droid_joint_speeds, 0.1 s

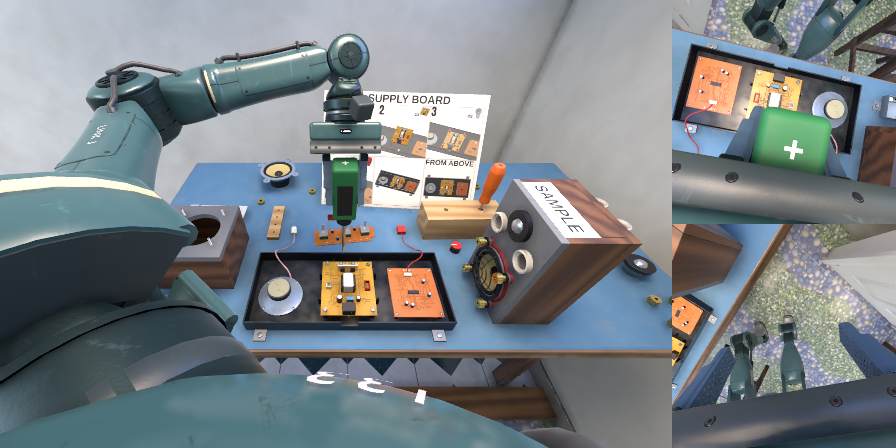R joints 117 45 -96 105 -68 97 -119, 420 -181 308, 0 0 -100, 0 -100 0, 110. L joints 89 63 -82 97 120 -103 -101, 386 277 223, -38 -32 -87, -64 77 0, 42. Torso joints 394. Base. Head 40 45. Camera 91 52 525, 55 46 -70, 64 -77 0

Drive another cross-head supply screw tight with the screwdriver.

[-0.02, -0.01, -0.01, -0.03, -0.01, 0.00, -0.02, 0.00, -0.17, 0.23, -0.04, 0.13, -0.11, 0.10, -0.19, 0.71, 0.000, 0.000, 0.000, 0.00, 0.00, 0.00]
